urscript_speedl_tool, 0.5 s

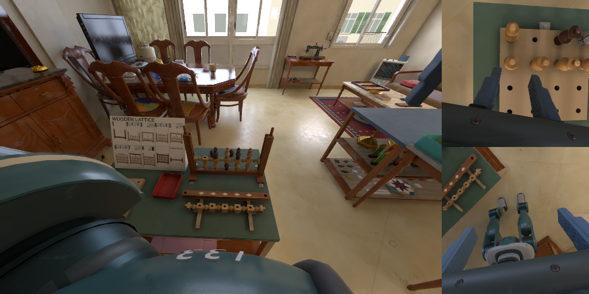R 306 72 156, 0 100 0, 86 0 -51, 110. L -517 543 320, -42 90 9, 23 1 97, 38. Base. Head 31 41. Camera 662, 0 65 76, 100 0 0

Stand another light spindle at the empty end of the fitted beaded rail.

speedl(in_tool([0.000, 0.000, 0.000, 0.00, 0.00, 0.00]), a=5) # right
rq_move(0) # right
speedl(in_tool([-0.014, -0.007, 0.057, 0.07, -0.01, -0.14]), a=5) # left
rq_move(166) # left
set_base([0.000, 0.000, 0.000])
set_head([0.00, 0.00])
